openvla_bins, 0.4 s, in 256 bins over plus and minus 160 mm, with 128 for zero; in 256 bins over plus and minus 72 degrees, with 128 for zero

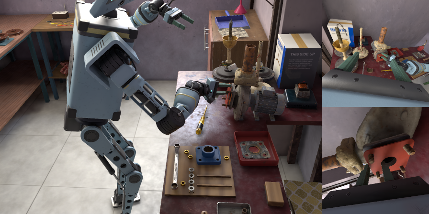R 349 -94 1688, 95 -3 32, -15 86 49, 33. L 144 -450 1747, 81 55 -22, -52 49 -69, 90. Base. Camera 1773, -6 -83 -55

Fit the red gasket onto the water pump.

133 129 128 128 128 128 0 128 128 128 128 128 128 209 128 128 128
